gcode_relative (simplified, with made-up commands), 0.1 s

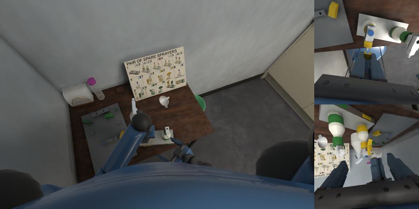R 249 -69 236, 59 58 -56, -70 71 0, 94. L 312 32 225, 0 0 -100, -2 -100 0, 15. Base. Camera 94 -7 990, 47 -5 -88, -10 -100 0

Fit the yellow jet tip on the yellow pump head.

T2 G91 G1 X-0.9 Y0.9 Z-1.6 A0.0 B-0.5 C0.0 S9.4
